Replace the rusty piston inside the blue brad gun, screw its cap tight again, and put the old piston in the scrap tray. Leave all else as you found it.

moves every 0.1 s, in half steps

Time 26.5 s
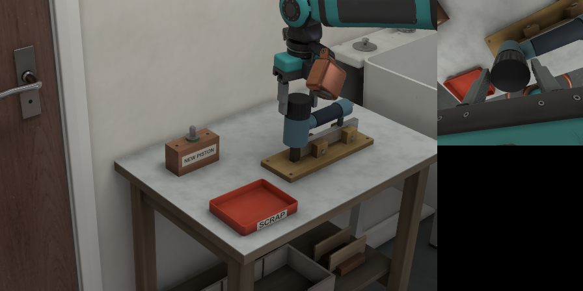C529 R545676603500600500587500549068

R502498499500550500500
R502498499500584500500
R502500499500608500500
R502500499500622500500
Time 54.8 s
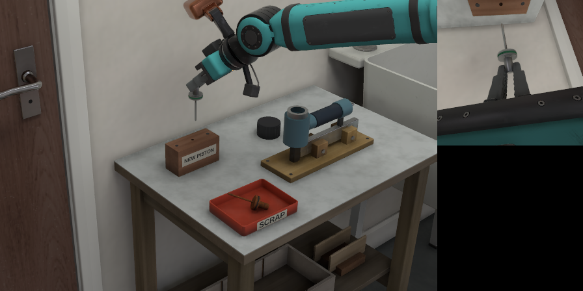C529 R489662605440569541443500418012

R597422498500512500500
R619450499502514499500
R633476498502516499500
R640490498500516500500
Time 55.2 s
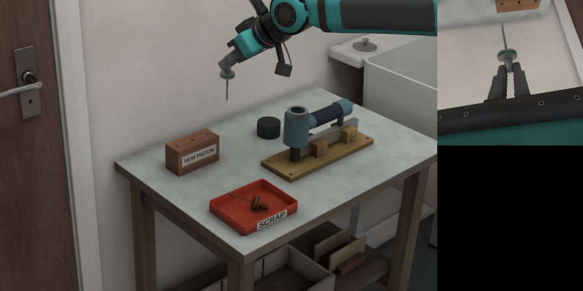C529 R507651605443569545437500422012

R642498499499518498500
R640502499499518498500
R629506497499516498500
R614510496500514500500
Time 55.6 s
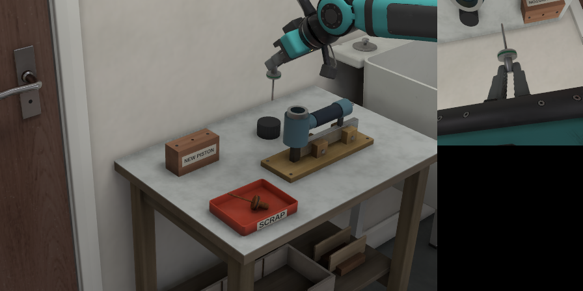C529 R532651605448569550430499429012

R582514497502510499500
R553514500
R525510499499504498500
hold
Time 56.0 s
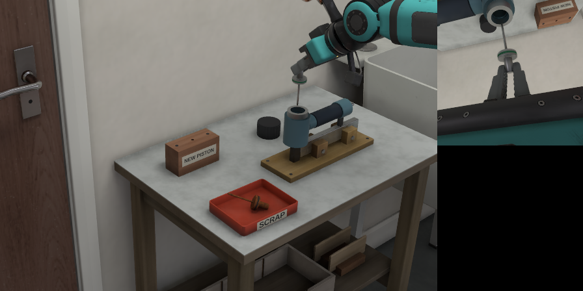C529 R543654605451569553427500432012

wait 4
R499496498
hold
hold
hold
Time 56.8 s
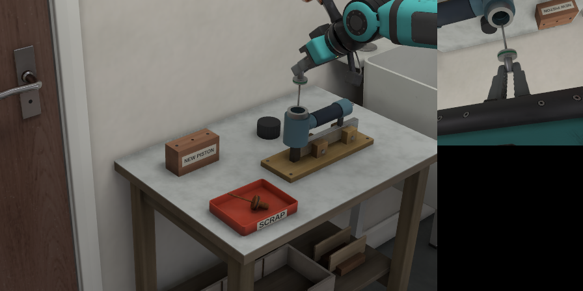C529 R543654605451569553426500433012

R501506497
R501518497
R499536498
R500550500
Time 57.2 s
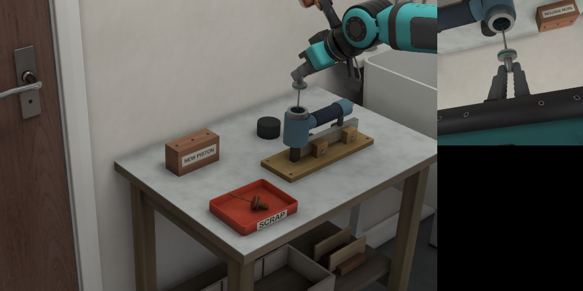C529 R543658605451569553426500433012

R499558498
R501556497
R501548497
R502536499
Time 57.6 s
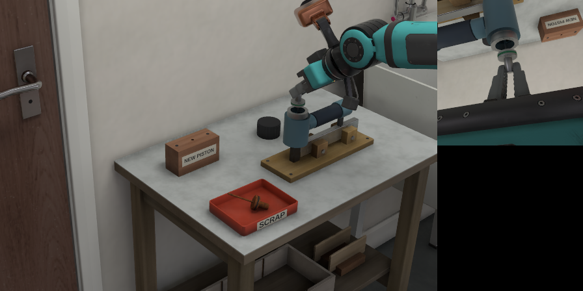C529 R543667605451569553426500433012

R502528499
R501522497
R501524497
R499526498
